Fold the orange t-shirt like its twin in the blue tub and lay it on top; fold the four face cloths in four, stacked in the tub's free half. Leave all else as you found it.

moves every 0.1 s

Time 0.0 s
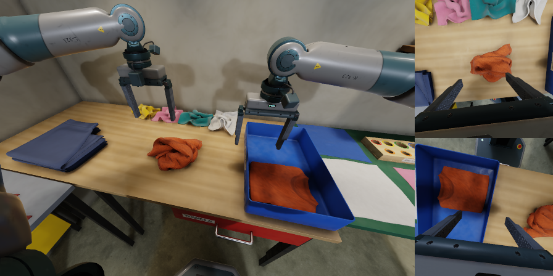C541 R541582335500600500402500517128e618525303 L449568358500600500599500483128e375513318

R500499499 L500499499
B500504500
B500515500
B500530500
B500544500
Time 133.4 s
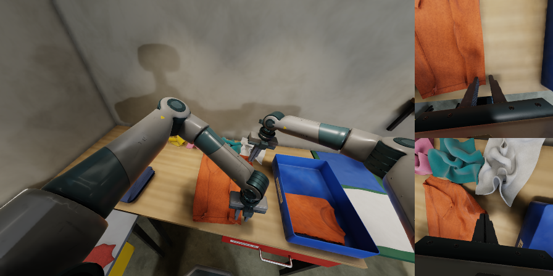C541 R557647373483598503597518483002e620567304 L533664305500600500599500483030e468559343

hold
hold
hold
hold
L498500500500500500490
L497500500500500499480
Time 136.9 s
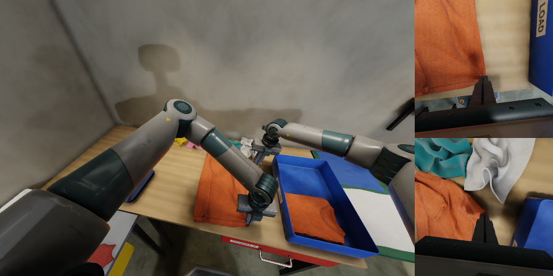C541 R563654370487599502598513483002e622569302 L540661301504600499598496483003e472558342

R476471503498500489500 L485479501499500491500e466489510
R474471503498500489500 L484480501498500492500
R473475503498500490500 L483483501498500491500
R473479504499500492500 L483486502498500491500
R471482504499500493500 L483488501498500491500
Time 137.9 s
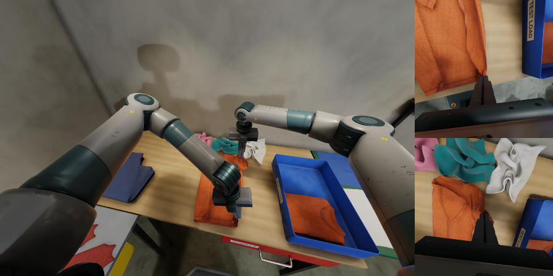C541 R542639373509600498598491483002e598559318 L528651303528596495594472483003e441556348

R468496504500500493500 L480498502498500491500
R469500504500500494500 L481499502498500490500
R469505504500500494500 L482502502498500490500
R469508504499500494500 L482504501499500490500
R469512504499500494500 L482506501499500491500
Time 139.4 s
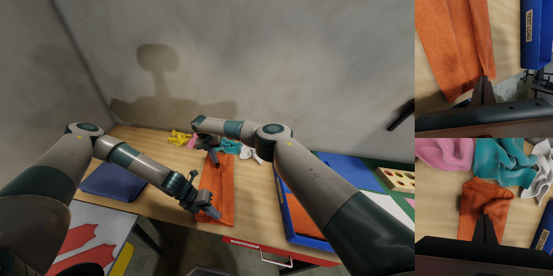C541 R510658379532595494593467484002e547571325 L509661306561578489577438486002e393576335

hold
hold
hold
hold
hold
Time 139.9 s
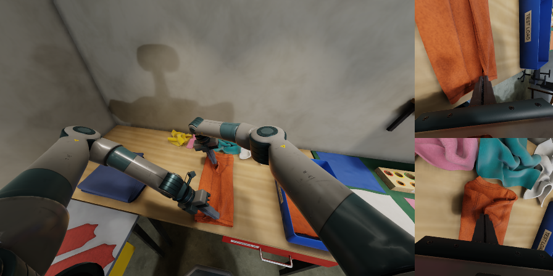C541 R509660379533594494593466484002e544572325 L508662306563577489576436487002e390577333

hold
L502499498
hold
hold
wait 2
R498499500 L499500499
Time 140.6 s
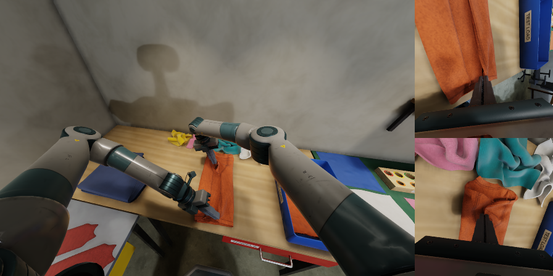C541 R509660379533594494593466484002e544572325 L508662306563577489576436487002e390578333

R494500502 L496500499
R489500503 L493500500
R486500503500500500511 L492500500500500500510
R488499502 L492498500
R491498501500500500524 L494496500500500500517
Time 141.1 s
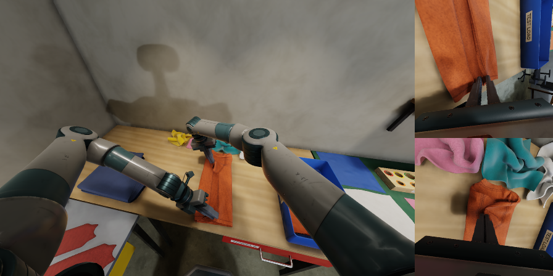C541 R505660381533594494593466484002e538573323 L506662306563577489576436487012e388577332

R494497500 L495494500
R494495500501500501524 L495491500
R494488500501500502500 L491488501500500502500
R493481500501500504500 L488485502501500505504e498473505
R494473499501500505500 L484481502501500507500e500466506
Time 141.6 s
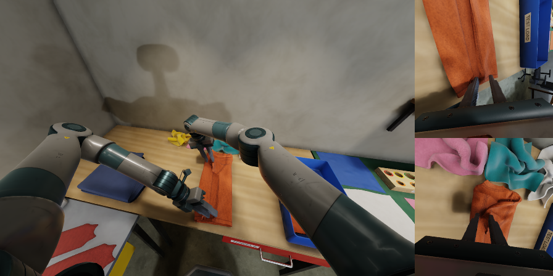C541 R502657382532595494593468484028e536572323 L503659307562578489577437487030e386572332

R495469499501499506503 L483479502501499508500
R500470498500493506500 L480478506500495510500
R505473498499487507500 L479478509498490512500
R513476496498482507500 L477478516497486513500
R521477495498480507503 L477478521497484514503
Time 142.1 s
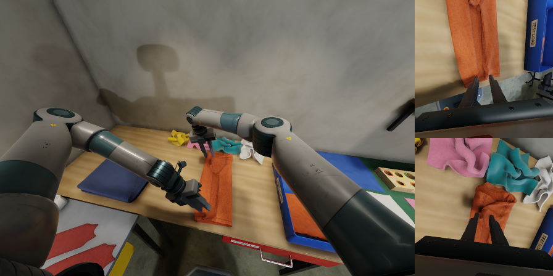C541 R502646382524597497597476494031e547564326 L495650311552585493585448494030e385559333

R529478493498479506500 L476477528497483514500
R534479491498478506500 L475476531497483514500e502456500
R539479490498478506500 L474475535497483514500e503455499
R542480489497479507500 L474476537497483514503e503458498
R544481488497479507500e560488492 L475477538497483515500
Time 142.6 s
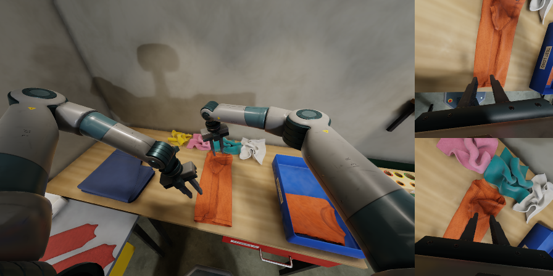C541 R515639379516599501596484524034e571558326 L484641324536593500592465517036e384544332

R544483488497479506504e558489489 L476478537497483515500e507477500
R543484488498479506500 L477479536497483515500e510470501
R540486489498479506500 L479481533497483514500e514473503
R536488490498479506500 L481483530497483514500e517473504
R531490491497478506500 L484485525497483514504e520477506
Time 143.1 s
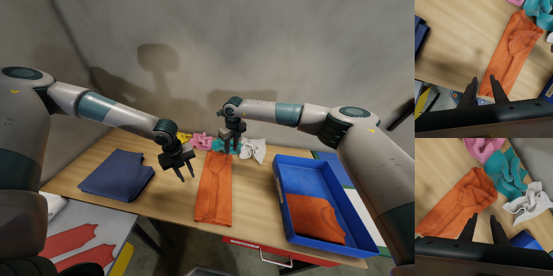C541 R531633375507600502586493551038e593554321 L475633338517599502590484540036e387532332

R524492493497478506500 L487489519497483514500
R516494494497480506503 L490492513498484514500
R509497496498486505500 L494495507498488510500
R504498497499492503500 L497497503499493506500
R502499498
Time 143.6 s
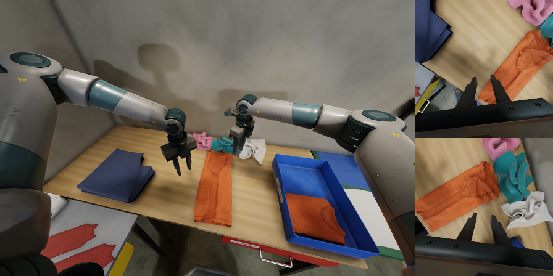C541 R537631373500600500571500570041e601554317 L471630344501600500582500557040e394526335

hold
hold
hold
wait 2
R499501501501496501500 L503501503499495499500
R499503503502492503500 L506503508499489497500
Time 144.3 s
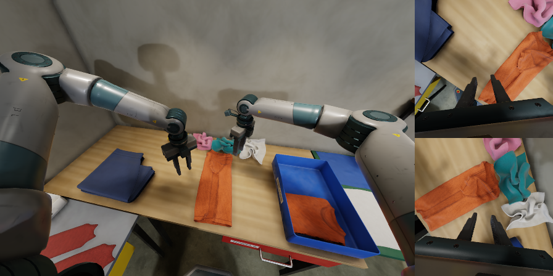C541 R537631373499600500570501571041e602554317 L471630344500600499581500558040e395526335

R498506506503488504500 L512507518498485496500
R498509509503487505500 L517510528497483495503
R497513513503486505500 L522513538497482495500
R497516516503486505503 L526516546497482495500e523520514
R496519518503486505500 L529518552498482495500
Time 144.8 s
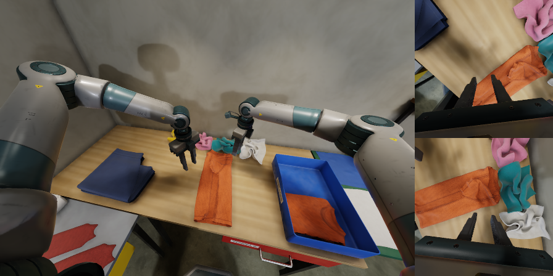C541 R536635377493600503557502582043e603558317 L478635356507600496566499575043e399532338

R496520519503486505500 L532520557498483495500
R496521519503487505500 L533520559498483495500
R496521519503487505500 L533521560498482495500
R496520519503487505500 L532520558498482495500
R496519518503486505500 L530519555499482495503e540530512
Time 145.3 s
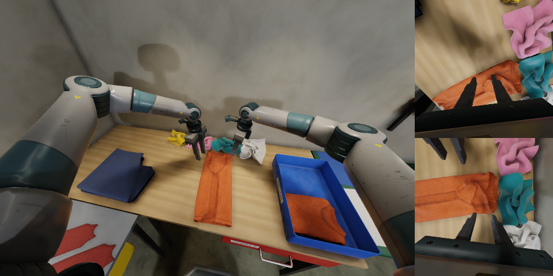C541 R535643385485599504540502592044e599565317 L490643379514599494546499589043e412543344

R496516516503486505500 L528517550499482495500
R496514513503486505503 L524514543499482495500
R497510510503487505500 L519510533498482495500
R497507506503487505500 L514506523499484495500
R498503503503491504500 L508503513499488496500
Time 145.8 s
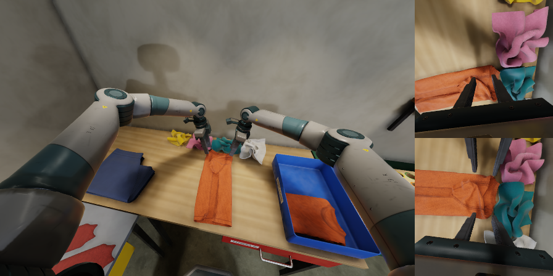C541 R533649390478597504522501598047e596571318 L499649395522597494523500597046e424552347

L504501505
hold
hold
hold
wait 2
R501504499 L500504500
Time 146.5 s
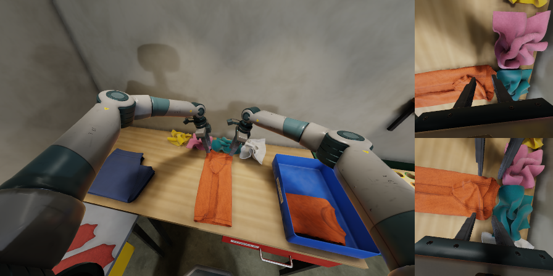C541 R533649391476597505517500598047e596571317 L501649397524597495517500599046e424553347

R501510499500500500497 L499509501
R501519499 L498519503
R501526499 L498525505
R501530499 L497531506
R501531499 L497531506501500500497
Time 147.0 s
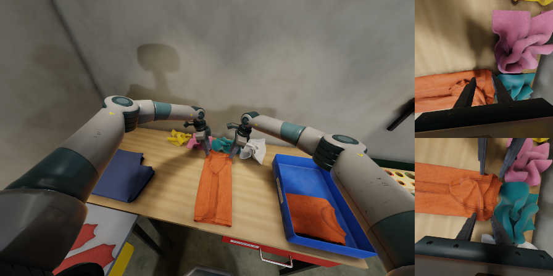C541 R533657391475597504517500598044e595576317 L500657399524597495517501598046e426559347

R501527498 L497527505
R501521499 L498520503
R501512499500500500497 L499512501
R501505498500500500509
hold
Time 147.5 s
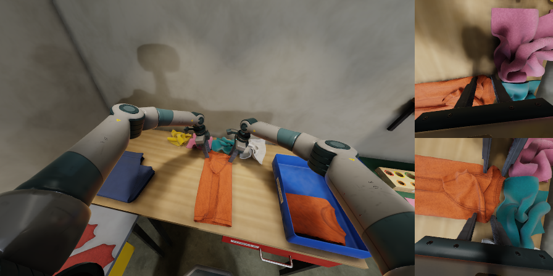C541 R534665391475597504517500598043e593580317 L499665400524597496517500598043e428565347

hold
R500500499
hold
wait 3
R500499498500500500489 L500499498500500500490
R500499497500500500490 L499499497500500500490
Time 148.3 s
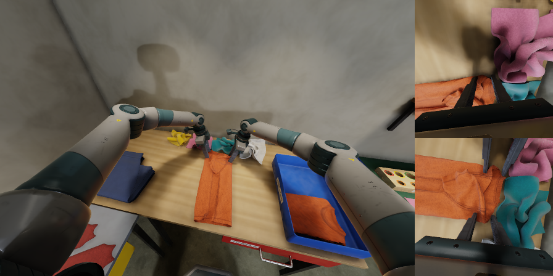C541 R534665391475597504517500598032e593580317 L499665400524597496517500599040e428565347

R500499496500500500490 L499499495500500500490
R499499495501500500490 L499499493500500500490
R499499495501500500490 L499499492500500500490
R499499494500500500490 L499499492500500500490
L499499493500500500490
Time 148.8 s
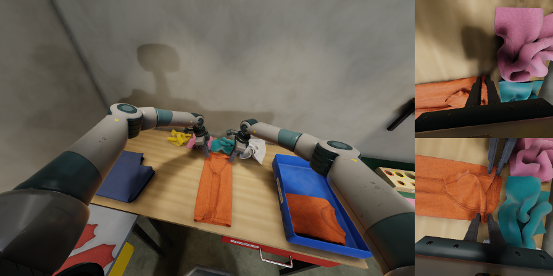C541 R533665390475597504517500598023e594580316 L499665398524597496517500599014e427564346

R500499496500500500490 L499499494500500500493
R500500497500500500490 L500499496500500500493
R500499497500500500493
R499500498500500500493
hold
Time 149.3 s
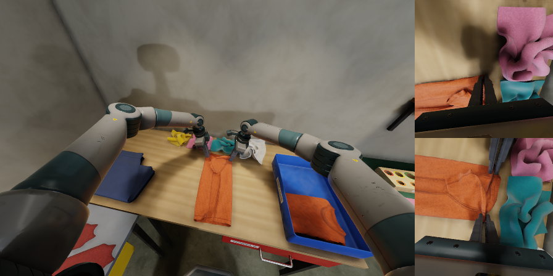C541 R533665389475597504517500598008e595580316 L499665397524597496517500599006e426564347

R499500499 L500500499500500500490
hold
hold
hold
R500495496501500500500 L500495496
R500490493 L499490493501500500500
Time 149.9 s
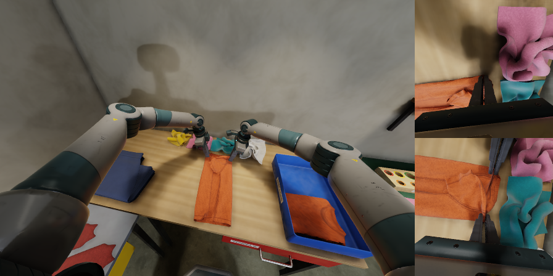C541 R533665389475597504517500598008e595580316 L499665397524597496517500599004e426564347

R499481488502500499500 L499481488502500500500e491481500
R499475484502500499500 L499475484502500500500
R499470481502500499500 L499470480502500500500
R498469478502500500500 L499469478502500500500
R498470479502500500500 L498470478502500500500
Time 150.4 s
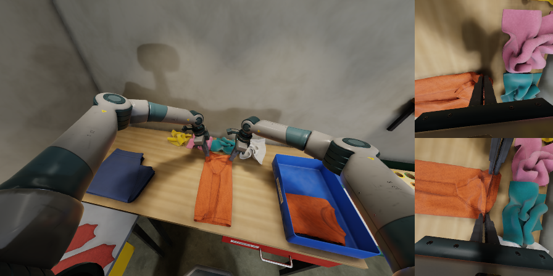C541 R533656383476597507518497598007e602575314 L498656391524597499517497598004e420554346

R498472478502500500500 L498471478502500500500
R498473478502500500500 L498472478
R497472478e515482495 L497472478501500500500
R497472477502500500500e513483496 L497472477502500499500
R497472476 L496473476
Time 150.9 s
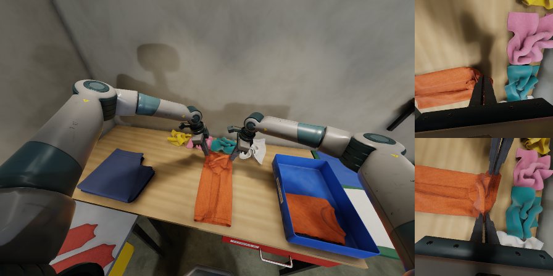C541 R531645375477597510518494598007e610568311 L497645383525597502517494598004e413544344

R497474475502500500500 L496474475502500499500
R496475474 L496475473
R496477473502500500500 L496477473502500500500
R496479472 L497478472e492479494
R496481471502500499500 L496481471502501500500
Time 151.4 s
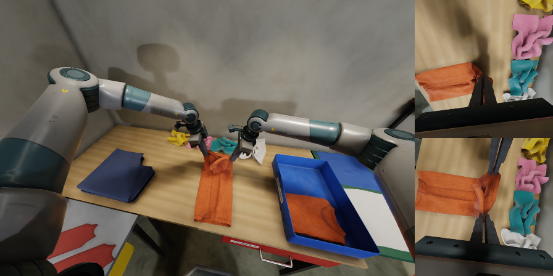C541 R530636365477596513518491598007e616563308 L496636373526597505517491598004e406535341

R496484470 L496484470
R495488468502499499500 L496487468502500500500
R495490466503499499500 L495490466503500500500
R496492464504500499500 L495492464504500500500
R495493462504500500500 L495493462504500499500
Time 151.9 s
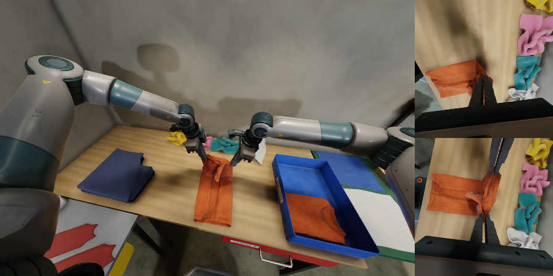C541 R528631353478596517517487598007e620560306 L494631361526596508517487598004e402528339

R495494462504500500500 L495494461504500499500
R495496463503500500500e506498495 L495496462504500499500e493493495
R495499464503500499500 L495499464e496495497
R495503466 L496503466502500500500
R496508467 L496508467502500500500
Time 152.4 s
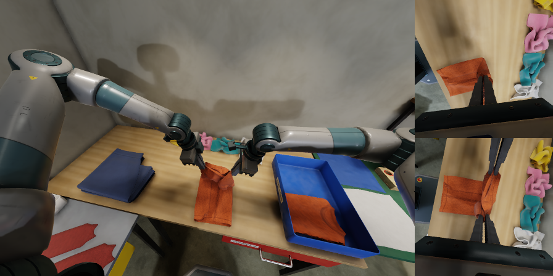C541 R526630339479595522517482597007e622560304 L492630347527595513517482597004e399525337

R496513469501500500500 L496513469
R496517470502500500500 L496518470
R496521470 L497521471501500500500
R496524471 L497524471502500500500e503526507
R496525472501500500500 L497525472e505528507
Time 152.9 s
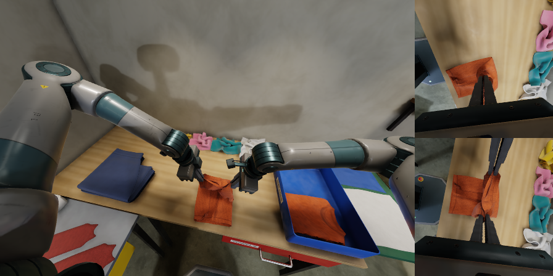C541 R525637327479595524517480596007e623566303 L490637336527595515517480597004e399532339

R496526473502500499500 L497525472502500499500e504530506
R496525473 L497525473502500499500e504532506
R496527472503500499500 L497526472503500499500e505536506
R496528472 L496528472e500546504
R497530472503500500500e496520497 L497530472503500499500e498557501
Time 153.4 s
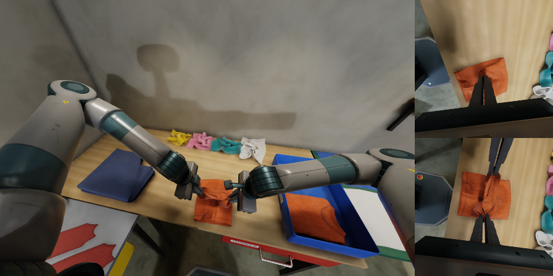C541 R523648317480594526517477596007e620577303 L489648325528594518517477596004e401546341

R497530473503500500500e495532493 L497530473503500499500e497558498
R497527477503499500500 L497527477504500499500e496555496
R498521482503500499500 L498521482e495547494
R499512489 L499512489503500500500e494533495
hold
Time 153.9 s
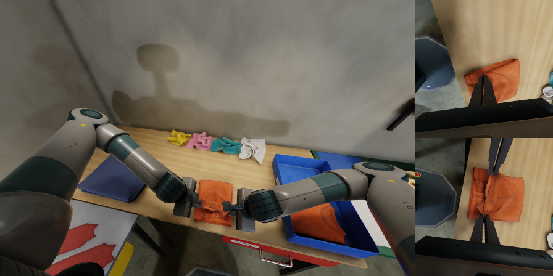C541 R522658309480593530517473595007e618588300 L488658317528593521516473595004e399566340

hold
hold
hold
hold
R500500498501500500505 L500500498500500500510
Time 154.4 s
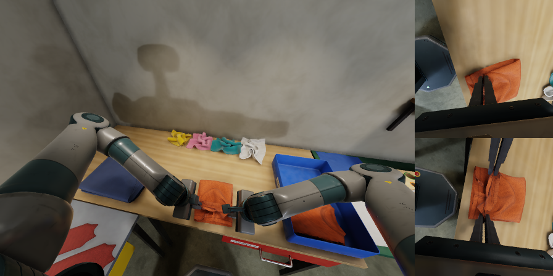C541 R522659308481593530517473595009e618589300 L488658316528593522517472595004e399568339

R500501496501500500518 L500501496500500500520
R499502494 L499502494
R499502492500500500500 L499503492500500500503
R498501490499500500500 L499502491499500500500
R498499488498500501505 L499500490498500500503
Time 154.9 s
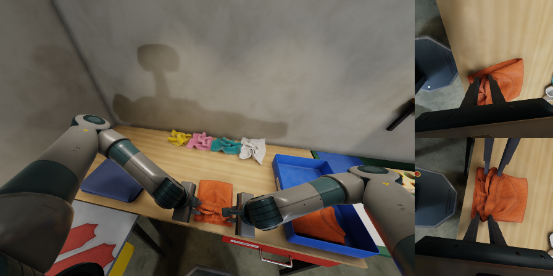C541 R521659306481593530517473595030e617590300 L488659314528593522517473595030e399570339

R498497487497500501500 L499499492
R498495488497500501500
R499495492
hold
R500498498
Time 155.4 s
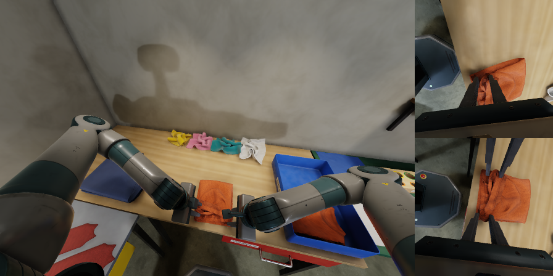C541 R521658303480594528517476595030e617590300 L487659313528594520517474595030e399571339

hold
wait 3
R500496500495499500500 L499495500495500501500
R501491501491499501500 L499489501491500502500
R502484503487500501500 L498481504487500503500
R503478505487500502500 L498475507486500503500e494452502
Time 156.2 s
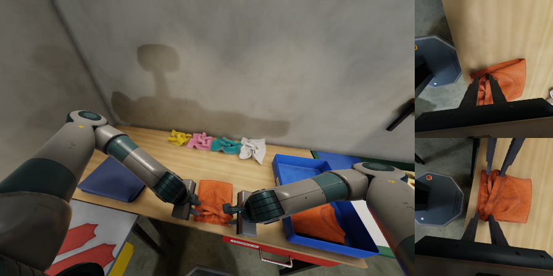C541 R521656303479596520517483597030e619586301 L487657313527595513517482597030e398565340

R505471509488500502500e513462503 L497468512487500502500e491447499
R508467513490500502500 L496465517489500502500
R511466514491500501500 L495465519491500501500
R511470513492500501500 L495470517492500501500
R508480508494500501500 L497480512
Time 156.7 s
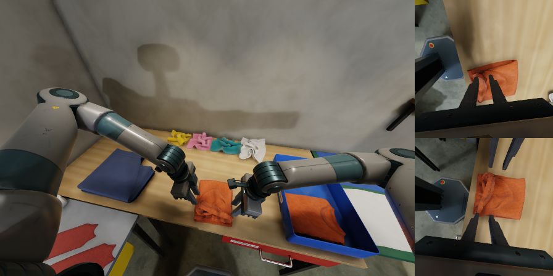C541 R524645308477597506517497599030e624572301 L485645319524597499517497598030e393546338

R504489504 L498489506
hold
hold
L500499499500500500500
hold
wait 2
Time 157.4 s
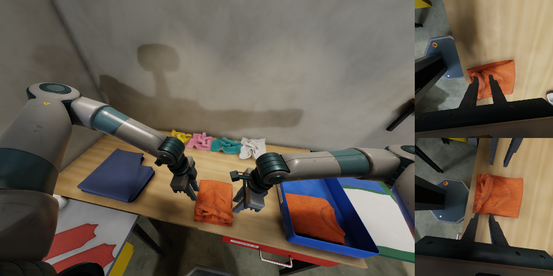C541 R526642309476597504517501599030e626570300 L485642321524597496517500598030e392544337

R503499497 L506502497500500500503
R505499496 L512505496500500500505
R509499493 L521509494
R511499492 L527513493500500500503e533512514
R511499491 L528517492e536515514
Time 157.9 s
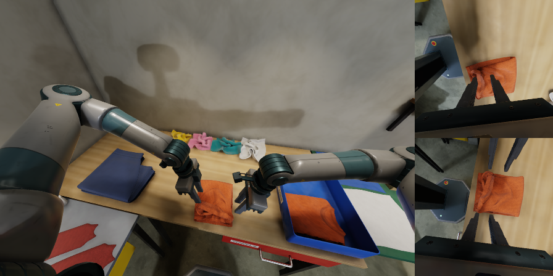C541 R528642308476597504517500599030e628570298 L490645320524597496517500598038e398546340

R509499492 L524520493e530516512
R506499494 L516524495
L508529497
R500500498 L502530498
L500527499
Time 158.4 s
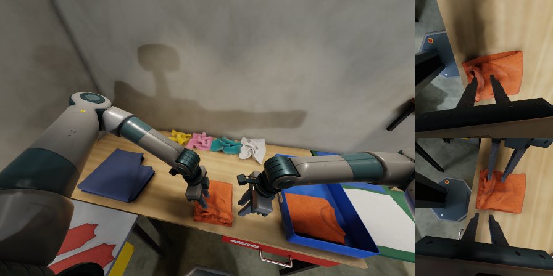C541 R530642306476597504517500599030e630570296 L496655318523597496517500598038e406554343

L500518499
hold
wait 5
R499500499
hold
hold
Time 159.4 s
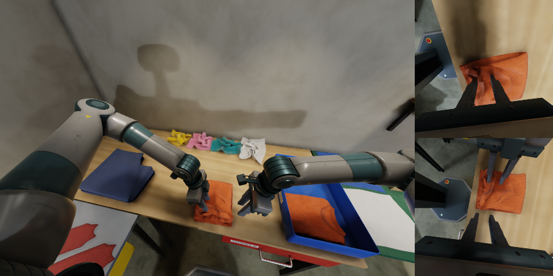C541 R530642306476597504517501599030e630570296 L496659318524597496517500598038e407558343

L499499498500500500487
L499499497500500500475
L499499496
L499500495500500500493
L499500495500500500493
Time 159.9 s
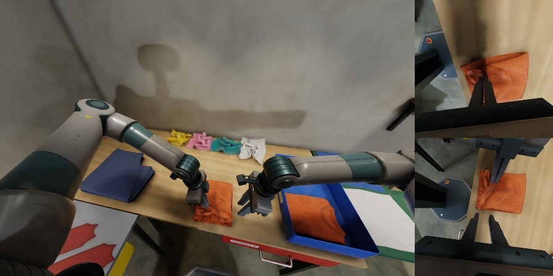C541 R530642306476597504517501599030e630570296 L496659318524597496517500598003e407559343

L500500495
L500499497
hold
hold
L500497497501500500500
L499495494503500500500
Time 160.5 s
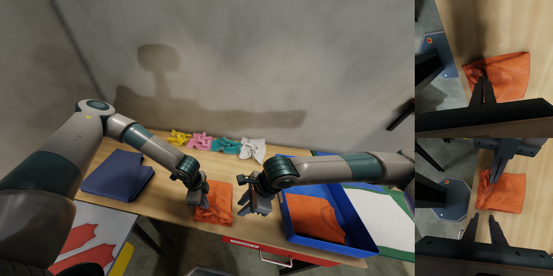C541 R530642306476597504517501599030e630570296 L496659317524597496517500598003e407559343

L499491490504500499500e501496501
L498489487504500499500e502498500
L498489485504500499500e502497501
L498491484504500500500e504503501
L497497483504500500500e504508501
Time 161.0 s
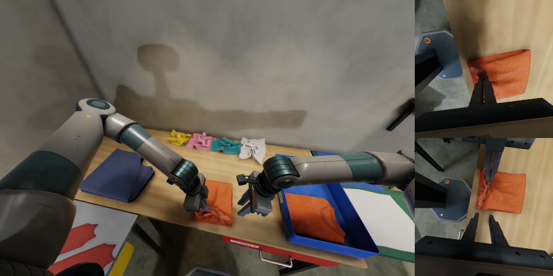C541 R530642306476597504517501599030e630570296 L496656312525597501517495598003e408559344

L498502483504500500500e505514501
L498507482504500499500e506518500
L498509483504500499500
L498510485504500499500
L498508488504500499500
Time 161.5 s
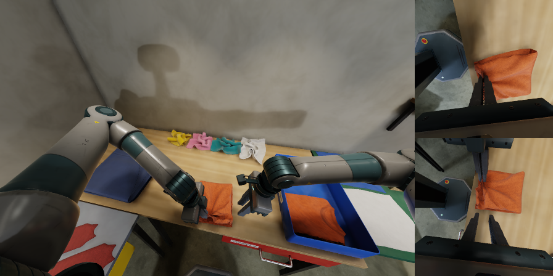C541 R530642306476597504517501599030e630570296 L495658306525597506517489598004e410565344

hold
L499502496502500500500
hold
hold
hold
